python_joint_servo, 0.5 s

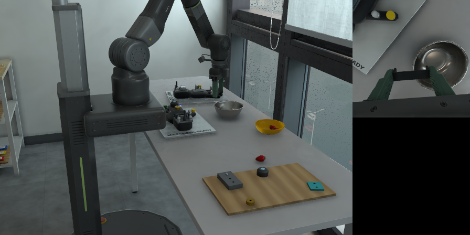R joints -25 47 101 -1 33 69, 477 122 133, 0 -1 -100, 68 73 -1, 61. Torso joints 525. Base. Camera -165 -1411 637, 26 90 -35, 96 -28 0
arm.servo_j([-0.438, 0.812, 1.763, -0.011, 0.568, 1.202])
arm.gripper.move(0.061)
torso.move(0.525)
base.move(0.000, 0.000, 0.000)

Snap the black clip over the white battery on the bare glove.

arm.servo_j([-0.739, 0.842, 1.622, 0.002, 0.681, 1.213])
arm.gripper.move(0.051)
